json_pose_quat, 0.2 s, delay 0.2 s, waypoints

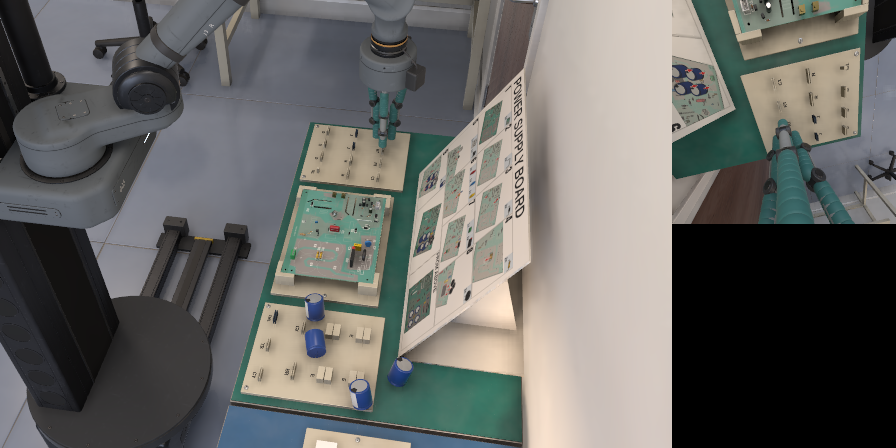R 581 235 853, 1 0 -100, -87 -50 -1, 18. Base. Camera 655 -861 1775, -10 67 -73, 99 15 0
{"arm": {"position": [0.581, 0.235, 0.853], "rotation": [0.003, -0.865, 0.502, -0.002], "gripper": 0.018}, "base": [0.000, 0.000, 0.000]}

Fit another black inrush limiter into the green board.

{"arm": {"position": [0.580, 0.233, 0.849]}}
